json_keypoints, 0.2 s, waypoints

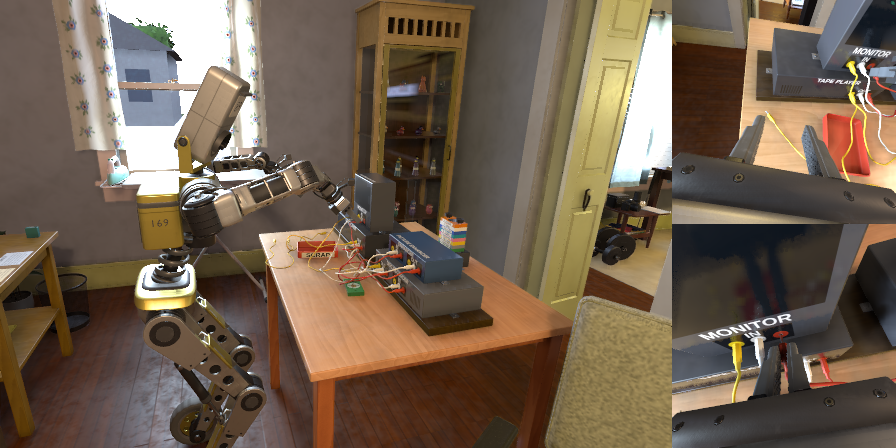R 607 101 947, 69 -4 -72, -5 -100 0, 9. L 454 366 999, 74 -20 -64, -26 -96 0, 47. Base. Camera 27 -1261 1409, 33 89 -31, 94 -34 2
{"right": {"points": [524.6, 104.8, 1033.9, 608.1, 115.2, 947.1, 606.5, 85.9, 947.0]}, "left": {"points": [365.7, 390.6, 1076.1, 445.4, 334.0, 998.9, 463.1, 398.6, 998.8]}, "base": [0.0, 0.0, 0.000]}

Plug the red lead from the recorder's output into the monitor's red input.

{"right": {"points": [534.9, 104.8, 1034.4, 618.3, 110.6, 947.7, 617.2, 90.5, 947.6]}, "left": {"points": [365.6, 390.7, 1076.3, 445.4, 334.0, 999.1, 463.1, 399.2, 999.0]}, "base": [0.3, 0.0, 0.000]}
